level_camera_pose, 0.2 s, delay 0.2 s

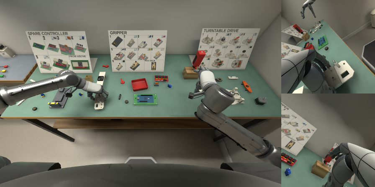R 307 489 424, 8 87 49, 14 -50 86, 104, tips 9 -10 133, 25 112 135, 6 113 135, -11 113 131. L -268 644 406, 0 100 0, -99 0 -12, 53, tips 12 -11 134, 25 -80 135, 6 -80 136, -11 -46 60. Base. Head 0 55. Camera 1531, 0 82 57, 100 0 0
R577622356508587549514450586104t500500500i500500500m500500500r500500500 L433661352500600500401500488053t500500500i500500500m500500500r500500500 B500500500 E500500

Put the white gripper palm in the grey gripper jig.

L433659352500600500401500488038t501480498i499510498m500510496 E501500
